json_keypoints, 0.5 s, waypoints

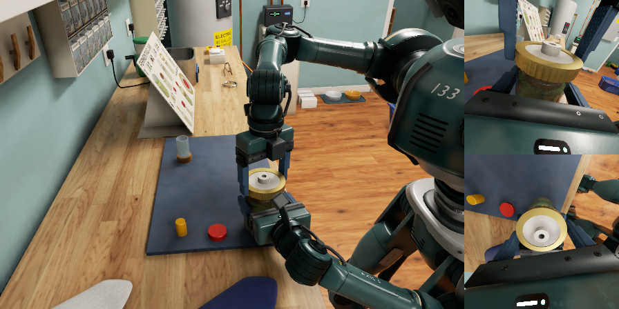R 426 22 139, 0 2 -100, -87 -49 -1, 90. L 429 14 89, 26 -96 -9, -97 -26 0, 85. Base. Camera 510 609 578, -3 -85 -53, -100 5 -2
{"right": {"points": [426.5, 19.7, 258.7, 474.3, 49.1, 139.3, 378.2, -4.3, 138.2]}, "left": {"points": [397.6, 129.9, 100.1, 377.9, 0.9, 89.4, 479.3, 28.1, 89.3]}, "base": [0.0, 0.0, 0.000]}

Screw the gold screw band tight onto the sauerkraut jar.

{"right": {"points": [426.6, 20.0, 258.7, 480.7, 53.6, 139.3, 371.9, -8.3, 138.2]}, "left": {"points": [398.8, 130.3, 100.1, 370.3, -0.5, 89.5, 487.1, 29.7, 89.3]}}
